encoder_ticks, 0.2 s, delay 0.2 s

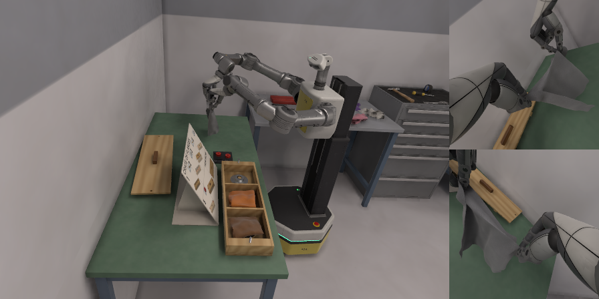R joints 96 57 -72 86 -99 71 -139, 697 -121 239, 0 0 -100, 98 20 0, 0, tips 18 45 133, 19 58 134, 7 49 68, -11 46 60. L joints 87 57 -60 92 -101 56 -164, 697 70 261, 29 -7 -95, -73 63 -27, 0, tips 17 -43 135, 18 -57 136, 7 -48 68, -11 -47 60. Torso joints 609. Base. Camera 828 1554 866, -13 -85 -51, -99 11 7
3145,2696,1232,3023,923,2854,472,0,18,45,133,19,58,134,7,49,68,-11,46,60,3043,2700,1367,3094,895,2680,184,0,17,-43,135,18,-57,136,7,-48,68,-11,-47,60,609,0,0,2048

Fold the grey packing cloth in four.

3145,2696,1232,3023,922,2855,472,0,21,68,122,22,35,123,7,49,68,-11,46,60,2988,2738,1391,3161,837,2557,139,0,21,-74,121,23,-26,120,7,-48,68,-11,-47,60,609,0,0,2048
